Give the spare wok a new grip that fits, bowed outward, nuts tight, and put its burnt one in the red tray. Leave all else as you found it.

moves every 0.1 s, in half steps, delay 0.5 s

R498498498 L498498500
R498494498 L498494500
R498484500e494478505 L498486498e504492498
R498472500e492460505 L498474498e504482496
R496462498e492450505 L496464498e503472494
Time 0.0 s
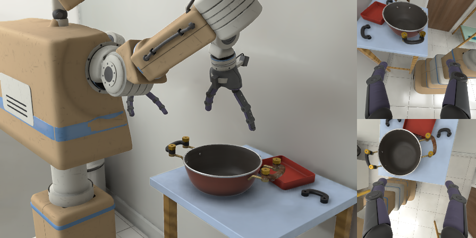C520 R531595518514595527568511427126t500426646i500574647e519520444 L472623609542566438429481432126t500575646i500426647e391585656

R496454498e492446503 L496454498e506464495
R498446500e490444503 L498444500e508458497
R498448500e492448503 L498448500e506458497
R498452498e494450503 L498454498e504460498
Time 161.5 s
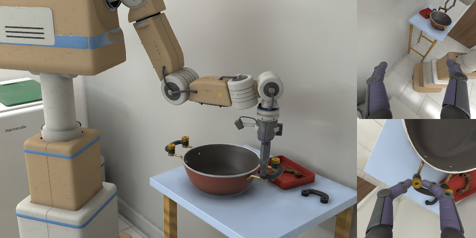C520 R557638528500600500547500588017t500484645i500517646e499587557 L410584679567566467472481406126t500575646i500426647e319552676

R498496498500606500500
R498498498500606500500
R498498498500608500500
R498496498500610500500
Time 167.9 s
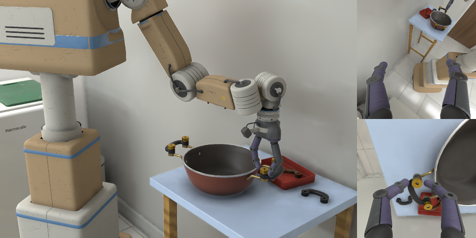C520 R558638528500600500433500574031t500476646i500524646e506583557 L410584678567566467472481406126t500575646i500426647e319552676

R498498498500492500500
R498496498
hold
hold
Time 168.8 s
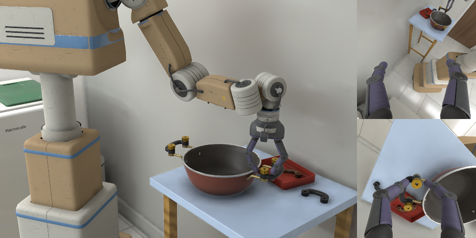C520 R557638528500600500406500533031t500476646i500524646e506583557 L410584678567566467472481406126t500575646i500426647e319552676

Ri500495500
Rt500499500i500495500
R498498498t500504498i500494498
R498498498500508500500t500511496i500485494
R498498498500546500500t500518493i500477489
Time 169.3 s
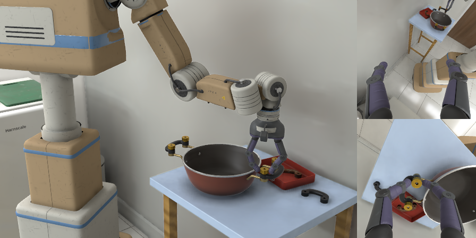C520 R557638528500600500406500534021t500481646i500519647e506583557 L410584678567566467472481406126t500575646i500426647e319552676

R498498498500584498500t500518492i500476488
R498496498500600498500i500475488
R498496500500602500500
R498496498500604500500t500517493
R498496498500606500500
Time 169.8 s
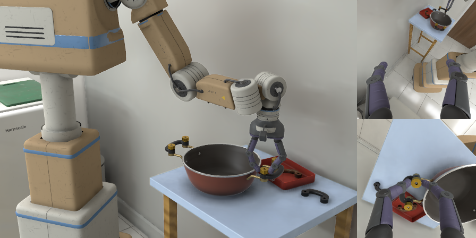C520 R557638528500600500409500540018t500482646i500517647e505583557 L410584678567566467472481406126t500575646i500426647e319552676

R498496498500606500500
R498496500500604498500
R498496500500604498500
R498498498500604500500
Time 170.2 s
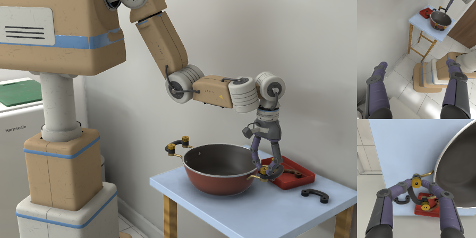C520 R558638528500600500460500592017t500483645i500516646e502585558 L410584678567566467472481406126t500575646i500426647e319552676

R498498498500604500500
R496496498500602500500
R496496498500602500500
R498498498500604500500
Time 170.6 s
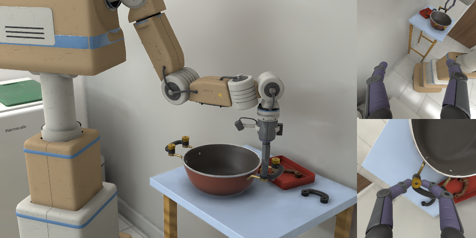C520 R557638528500600500537500593017t500483646i500516646e498587558 L410584678567566467472481406126t500575646i500426647e319552676

R498496500500604500500
R498496500500604500500
R498498498500604500500
R498496498500604498500
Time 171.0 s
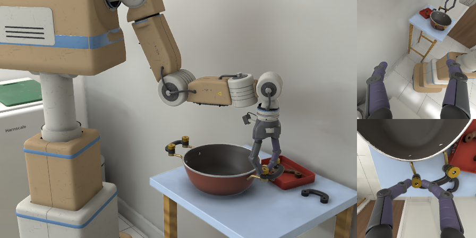C520 R557638528500600500591500540017t500483646i500516646e496587556 L410584678567566467472481406126t500575646i500426647e319552676

R498496498500604498500
R498498498500606500500
R498498500500604500500
R498496500500606500500
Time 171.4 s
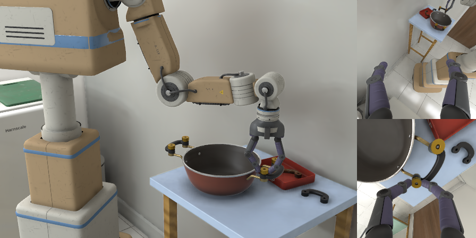C520 R557638528500600500593500464017t500483646i500516646e496587554 L410584678567566467472481406126t500575646i500426647e319552676

R498496498500604500500
R498498498500604500500
R498498498500604500500
R498496498500604500500
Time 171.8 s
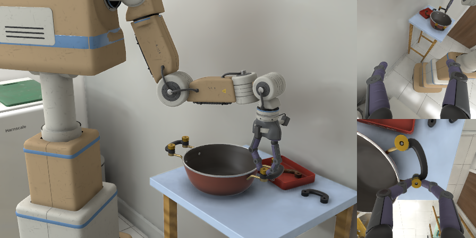C520 R557638528500600500541500409017t500483646i500516646e496587552 L410584678567566467472481406126t500575646i500426647e319552676

R498496498500604500500
R498498498500604500500
R498498498500604500500
R498496498500602500500e508496495
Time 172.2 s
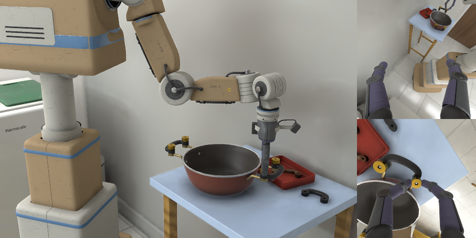C520 R557638528500600500464500407017t500483646i500516646e498585549 L410584678567566467472481406126t500575646i500426647e319552676

R498498498500596500500
R498498500500590500500e500500502
R498496500500582500500
R498496498502576500500e500500500
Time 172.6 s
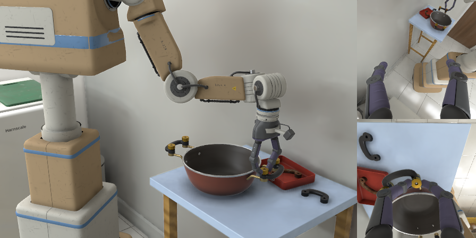C520 R557638528500600500409500459017t500483645i500516646e501583547 L410584678567566467472481406126t500575646i500426647e319552676

R498498498502568500500
R498498500500562500500
R498496500500552500500e502498500
R498496498500540500500
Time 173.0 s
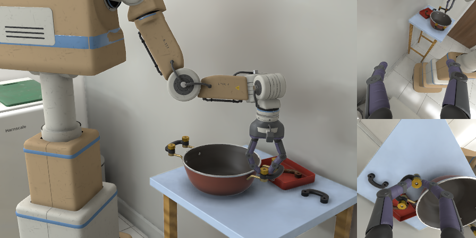C520 R557638528500600500404500528017t500483646i500516646e502583547 L410584678567566467472481406126t500575646i500426647e319552676

R498498498500524500500
R498498498500512500500
hold
hold
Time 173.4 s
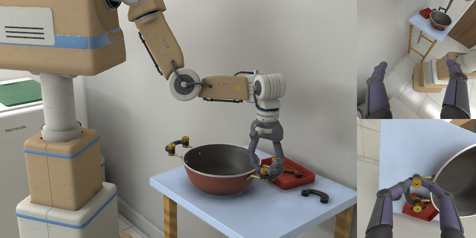C520 R557638528500600500429500570017t500483646i500516646e502582547 L410584678567566467472481406126t500575646i500426647e319552676

hold
Ri500476489
Rt500508497i500488496
R498496500500498500500t500499500i500500501
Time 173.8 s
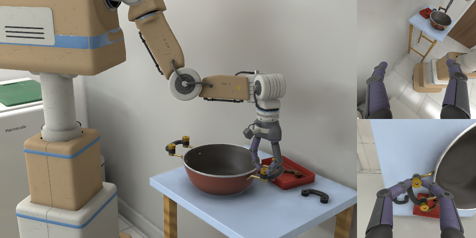C520 R557638528500600500441500581017t500483646i500517646e503582547 L410584678567566467472481406126t500575646i500426647e320552676

Rt500498500i500502500
R498498498500492500500t500496500i500504500
R498498498500454498500t500489500i500512499
R498496498500422498500t500489500i500513499
R496482500500434500500i500509500e482508498
R496468498500460498500
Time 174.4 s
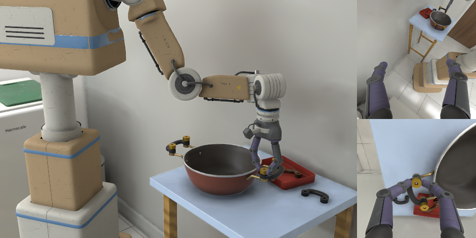C520 R557638528500600500440500580020t500481646i500518647e503582546 L410584678567566467472481406126t500575646i500426647e320552676

R494458499497472492500
R494452501493474487500
R492450501490472483500
R490452503488472481500
